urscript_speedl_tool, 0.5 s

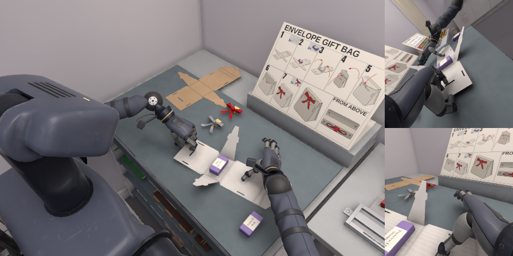R 156 824 615, -43 74 52, 55 -24 80, 96, tips 16 -37 106, 21 129 107, 4 131 108, -13 131 104, -31 124 85. L -79 829 681, 19 97 -13, -80 23 55, 17, tips 17 -24 107, 17 -69 108, 6 -43 74, -10 -40 66, -22 -39 60. Base. Camera 1652, -5 72 69, 100 7 0

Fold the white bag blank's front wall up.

speedl(in_tool([0.000, 0.000, 0.000, 0.00, 0.00, 0.00]), a=5) # right
rq_move(0) # right
set_thumb([-0.003, 0.002, 0.002]) # right
set_index([0.000, 0.000, 0.000]) # right
set_middle([0.000, 0.000, 0.000]) # right
set_ring([0.000, 0.000, 0.000]) # right
set_little([0.000, 0.000, 0.000]) # right
speedl(in_tool([-0.001, -0.085, -0.119, 0.72, -0.01, 0.01]), a=5) # left
rq_move(215) # left
set_thumb([-0.002, -0.002, 0.000]) # left
set_index([0.000, 0.000, 0.000]) # left
set_middle([0.000, 0.000, 0.000]) # left
set_ring([0.000, 0.000, 0.000]) # left
set_little([0.000, 0.000, 0.000]) # left
set_base([0.000, 0.000, 0.000])
